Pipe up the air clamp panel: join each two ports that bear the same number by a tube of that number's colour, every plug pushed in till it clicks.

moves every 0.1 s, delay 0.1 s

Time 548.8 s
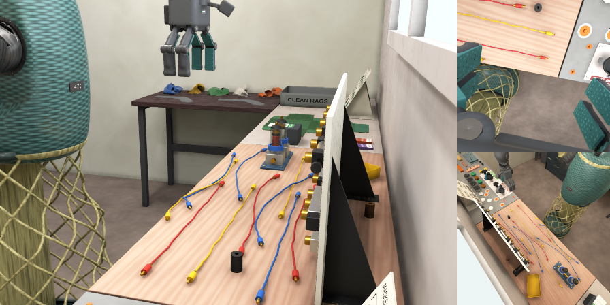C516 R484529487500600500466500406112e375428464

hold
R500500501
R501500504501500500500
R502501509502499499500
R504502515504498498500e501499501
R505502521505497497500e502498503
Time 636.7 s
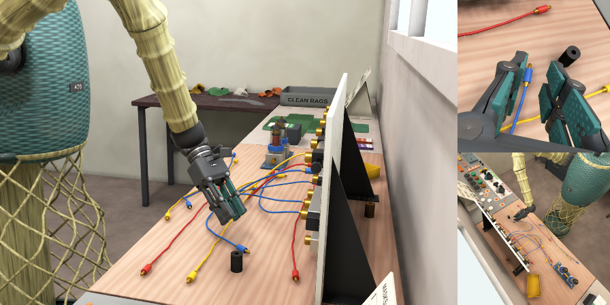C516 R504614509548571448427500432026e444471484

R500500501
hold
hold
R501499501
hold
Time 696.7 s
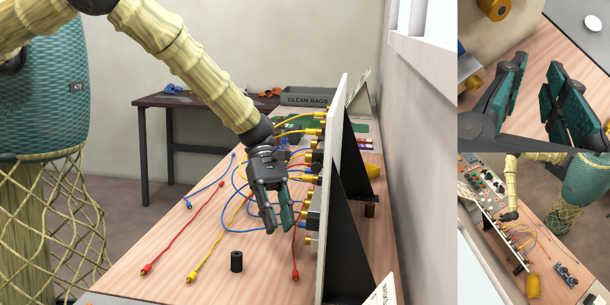C516 R532610482520571432404499472026e443488473

R508512498
R503503501
hold
hold
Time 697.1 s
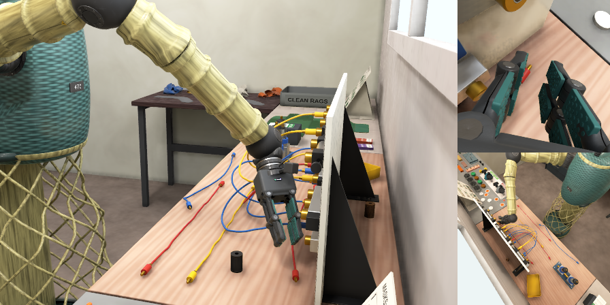C516 R535614481519571432404499472026e446494475

hold
hold
R505510491500503499500
R510520482500507499500
R510527481500508500500
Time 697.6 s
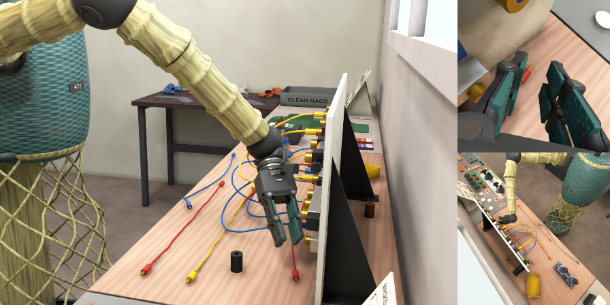C516 R535614481519571432404500473026e447495475

R508527486500506500500
R504522493500503500500
R501514499
R500507501
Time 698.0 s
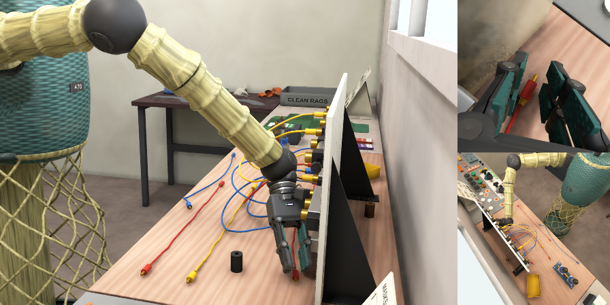C516 R539627473512571430401500483026e450506478

hold
R500501500500500499474
hold
hold
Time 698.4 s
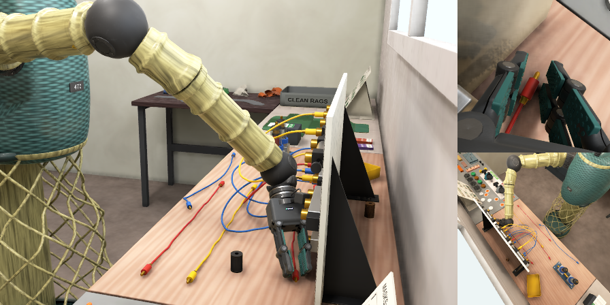C516 R539628474512571430401500483026e451507478

hold
hold
hold
R493491501
R484479501
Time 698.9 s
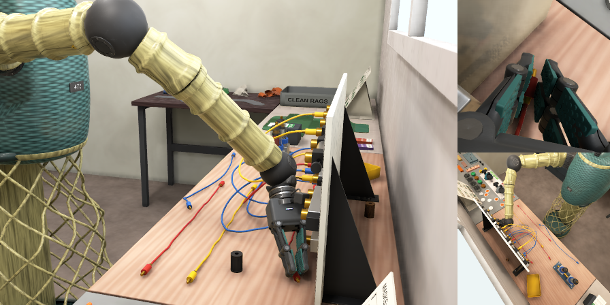C516 R539629474513571430401501483013e451507478

R479464496e482471482
R476456492
R477453488
R479453484
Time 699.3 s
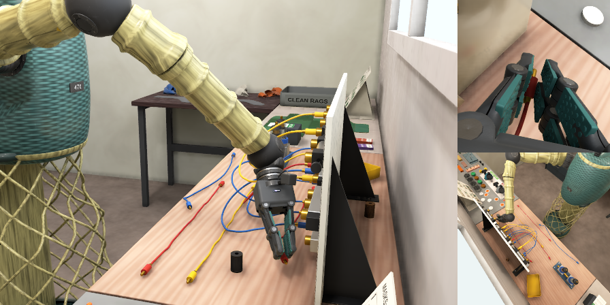C516 R532618473513570430402501482013e443495471

R481452482
R481451482
R481451482e467469482
R482451481e466472482
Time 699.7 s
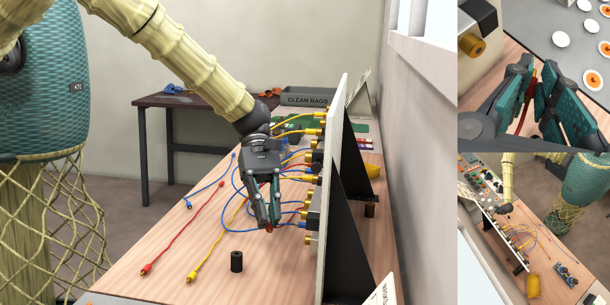C516 R523597466513571430402501482013e430479463

R482451481
R482452481
R482452481
R482452482
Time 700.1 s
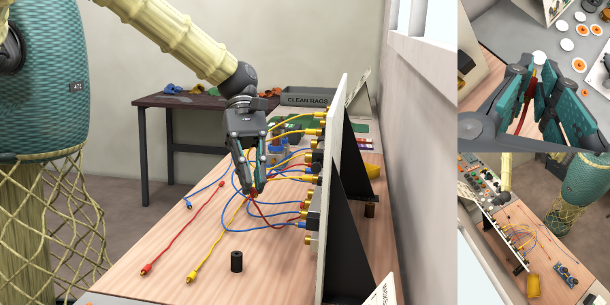C516 R514573456513571431402501483013e414466455

R482452482e463480489
R482452482500500501500
R482452481500499501500
R482452482499497500500
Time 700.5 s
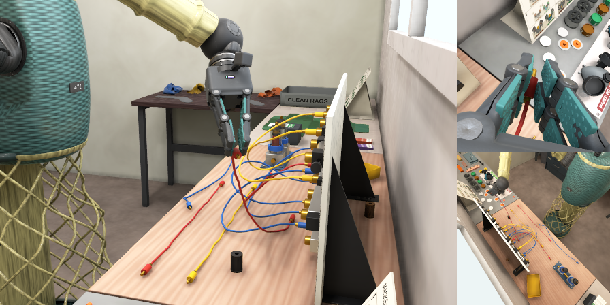C516 R506552448513571431402501482013e398457450

R482452482499495500500
R481452483500493500500e455491488
R480452487500492500500e454494488
R478453494499492500500
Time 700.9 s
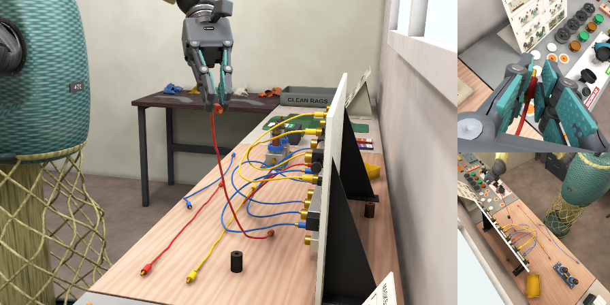C516 R498531440518571432403501475013e378450446

R477457510499493501500
R476464527500493501500
R478476541500493500500
R481487548500492500500
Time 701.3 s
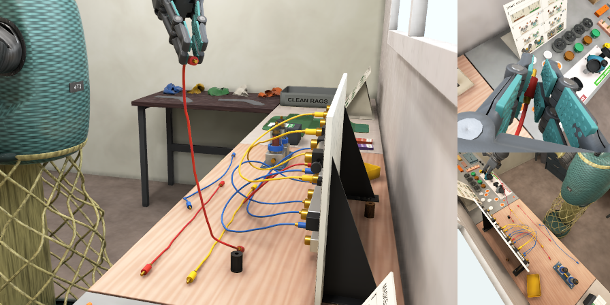C516 R487512443527571435407501463013e361447444

R483494550500492501500e492492505
R484497552500493501500e496491506
R484497553500492500500e497490508
R484497554500492500500e498489509
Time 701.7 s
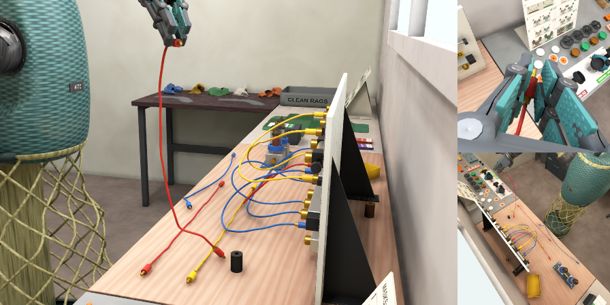C516 R480508462533570437412500453013e355443446

R484497553501492501500
R484497553501492501500
R484497553501492501500e505487511
R484497553501492500500e511498503
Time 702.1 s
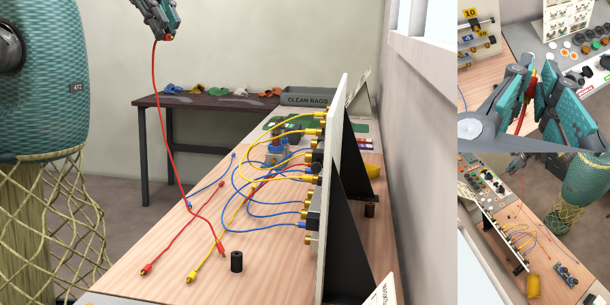C516 R473506485541570442418500443013e354437451

R485498553500492500500e514498504
R487499552500492500500e514489513
R492502554501492501500
R500506555501492501500
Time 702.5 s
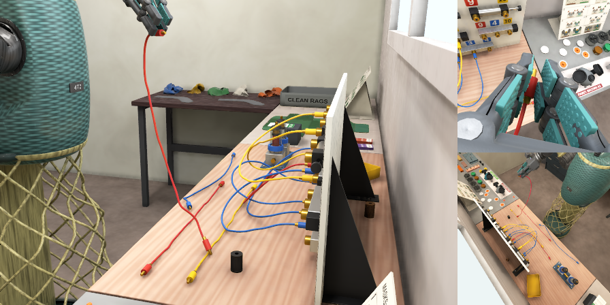C516 R465505510549570447427500432013e359433454

R515515549501492501500
R528522540501492500500
R538527529501491500500
R543529521501491500500e548510510
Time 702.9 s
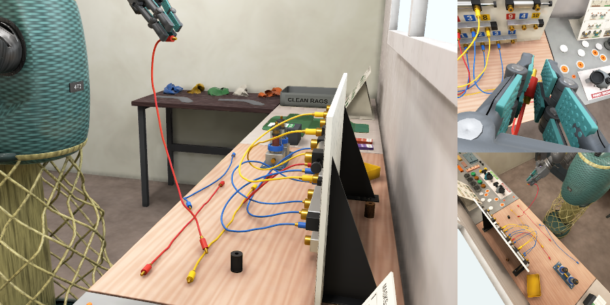C516 R468509529553570453434500425013e374426466

R545530517501492500500e546512510
R546530515501492500500e541508515
R546530515500491499500
R545530516500491499500
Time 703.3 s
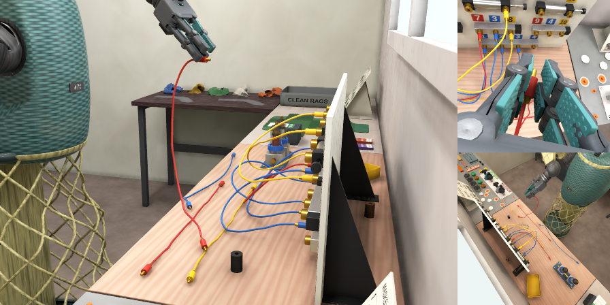C516 R489522538559571461445499417013e393429473

R545530515501491500500
R546530514501491500500
R546530514501491499500
R545530515500492499500e537526508
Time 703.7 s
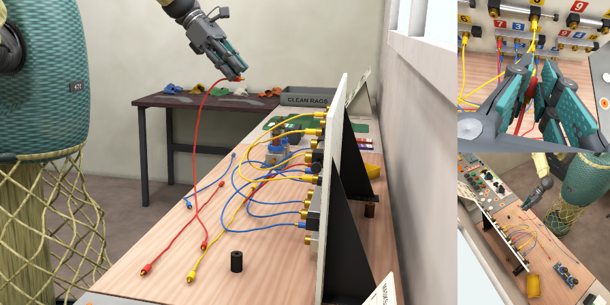C516 R509535544563571468456499410013e410436478

R545530515500492500500
R546531514501491500500
R545532512501491499500
R543533509500493499500
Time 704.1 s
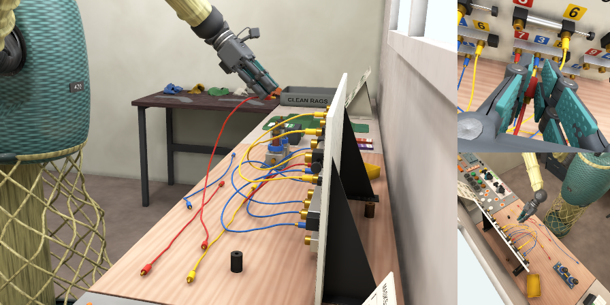C516 R526546550566571475466499406013e425447482

R540532504500495500500e528530507
R537528499501497500500
R529518496501498499500
R520508496
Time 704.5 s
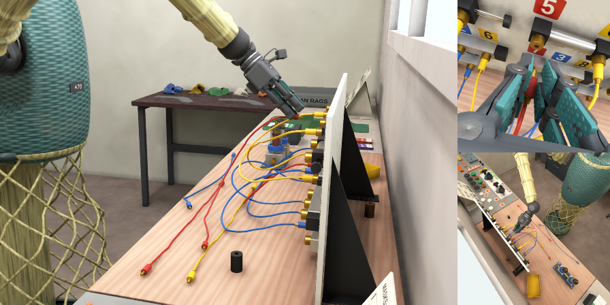C516 R547560552568571482475499403013e437458486

R510502498
hold
R501502501
hold
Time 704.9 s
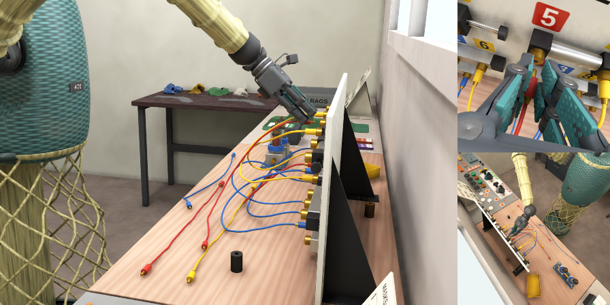C516 R552562550569570483476500403013e439461486

hold
R501500500
R504500500
R505501500
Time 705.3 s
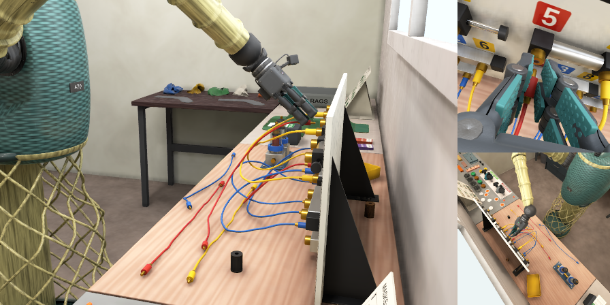C516 R553562551569570483476500403013e439461487

R505501500500499500500
R506500499
R506499498
R506500498
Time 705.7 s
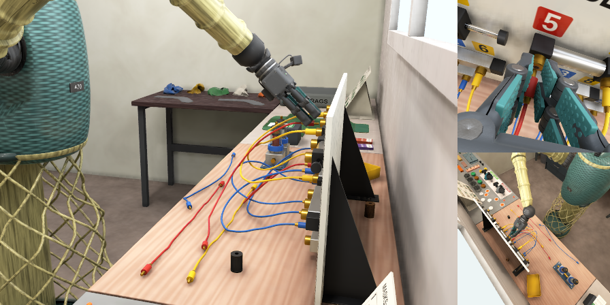C516 R555562550569570483477500403013e440462487

R508500498
R510501498
R512501497
R513501497
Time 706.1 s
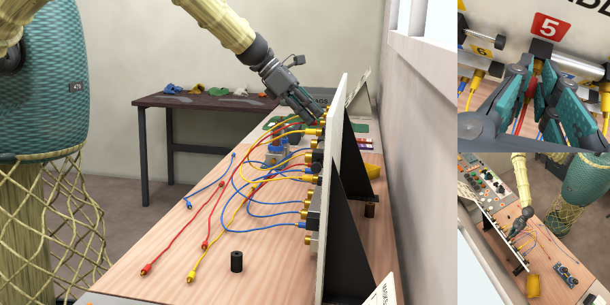C516 R557562550569571483477500403013e441462488

R515501496
R518501496e505508500
R520501495e505508500
Re504507500
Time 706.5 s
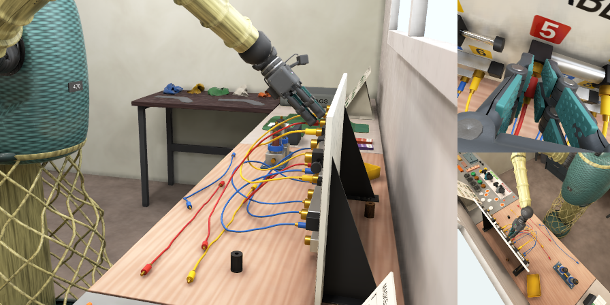C516 R558562549567573484476500403013e442463488

hold
hold
R516501496
R515501496
R510501498
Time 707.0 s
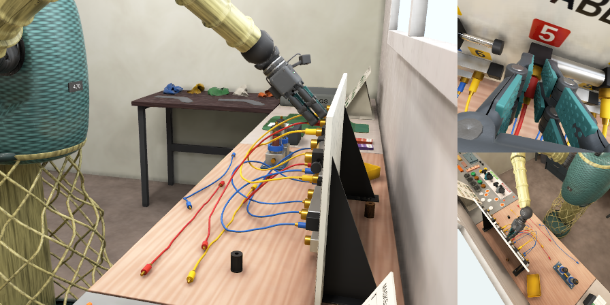C516 R559562549567573484477500403013e442463489

R505502499
R501502500
R499502501
R499502501
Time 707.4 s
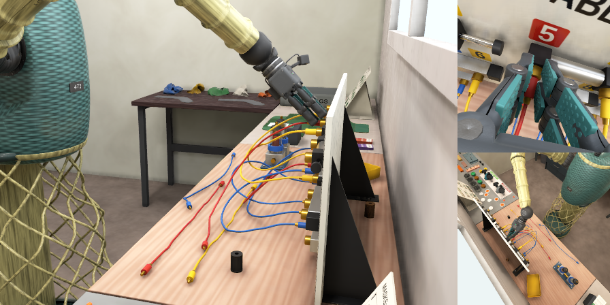C516 R559562549569571483476500403013e441463488

hold
R499502501
hold
R500500500
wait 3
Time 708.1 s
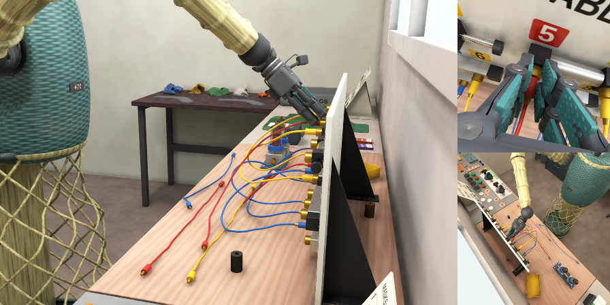C516 R558562549569570484477500403013e441463488

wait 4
R500500500500500500512
hold
hold
hold
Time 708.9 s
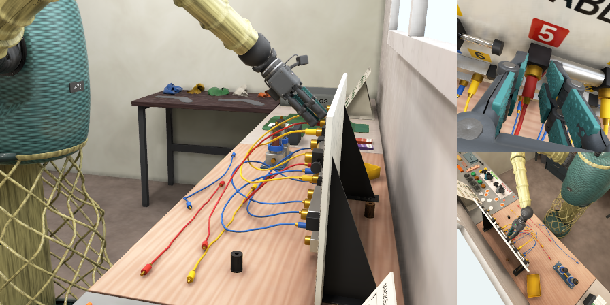C516 R558562549569570484477500403025e441463488

hold
R494494502
R484486505
R473482504500503500500
R465485501500507500500
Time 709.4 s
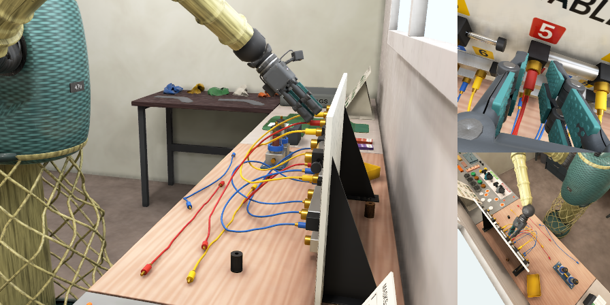C516 R554558550569570483476500403025e439460487

R462496494500512501500
R462509486500516501500e494494498
R463517482500519501500e499500498
R463519481500520500500
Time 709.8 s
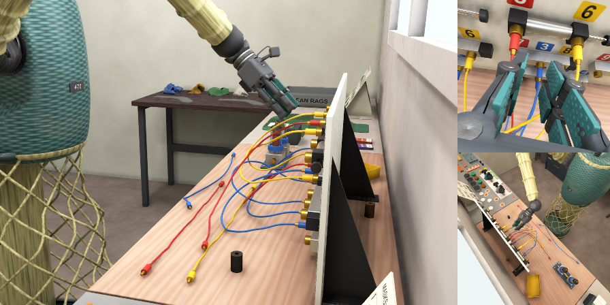C516 R539557547566570473461500408025e434454486

R463519481500520500500
R463519482500519501500
R463520481499520501500
R463520481499520501500
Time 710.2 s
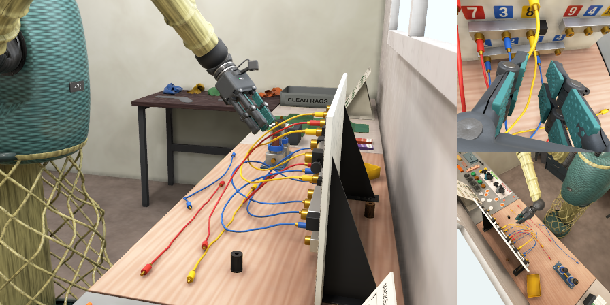C516 R523565539555570455437501423025e434454485

R463520482500520501500
R463521482500520501500e505511496
R465523481500520501500
R468527481500520501500
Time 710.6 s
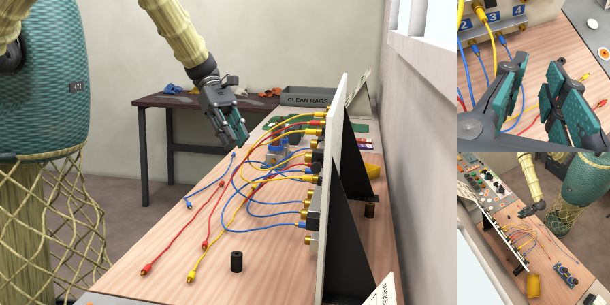C516 R505575530537570440415500448025e436457485

R472531483500520500500
R476535485500520500500
R481539486500519501500
R487541488500519501500e517535499
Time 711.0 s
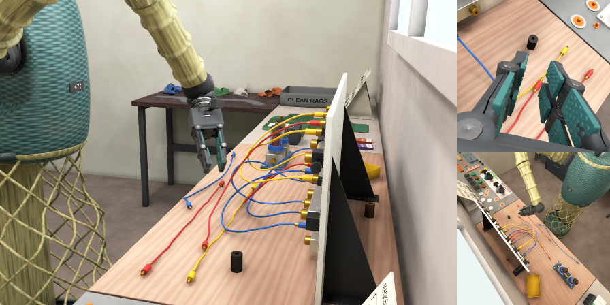C516 R494587523521571432404501472025e440465484

R492543490500519500500e517538498
R496544492500518500500
R498538495500513500500
R499530497
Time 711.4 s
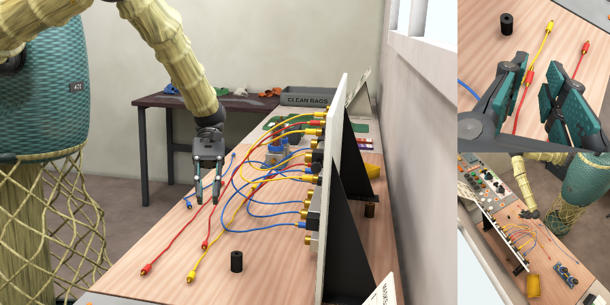C516 R490608518498570429400500502025e448481484

R499518498500501500500
hold
R500500500
hold
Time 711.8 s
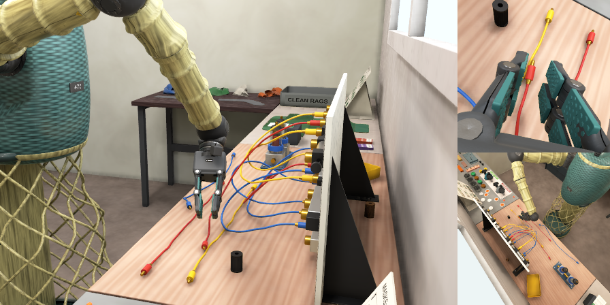C516 R490614517496570429400500505025e451488485

R500500500500500500497
R499507503
R497518506501499500500
R496524507
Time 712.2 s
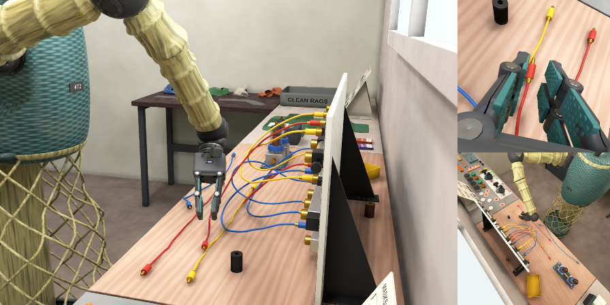C516 R490616517496570429400500505022e451489485

R498524505
R499520503500499500500
R499515501
R500509496e500508497
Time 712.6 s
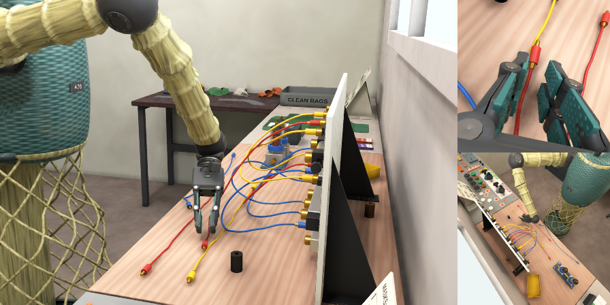C516 R489626519497571429400500504022e454496488

R501503489e496505491
R502500483e493499488
R501500481
R500500482
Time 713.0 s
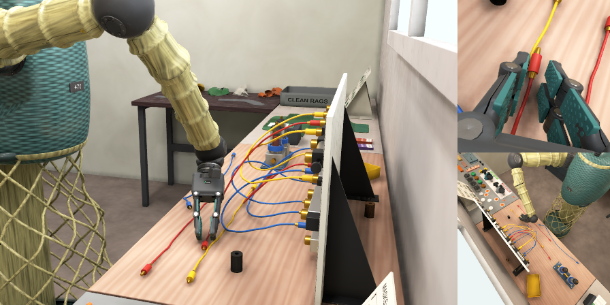C516 R489628514497571430400500504022e453498485

R500499483
R500500486
R499501491
R499501495
